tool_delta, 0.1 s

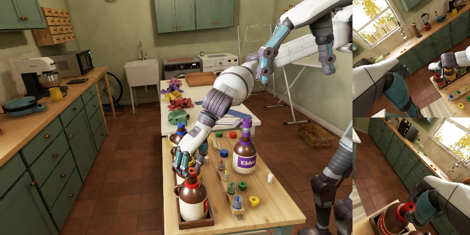R 17 476 579, -9 100 1, -83 -7 -55, 28, tips 22 33 153, 34 82 154, 9 80 155. L 250 114 441, 0 100 0, 100 0 6, 119, tips 22 14 152, 30 -130 154, 6 -130 154. Camera 664, -3 42 91, 100 8 0

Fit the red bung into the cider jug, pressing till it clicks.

R500501501501501500485t501516496i499492498m499491497 L500500500
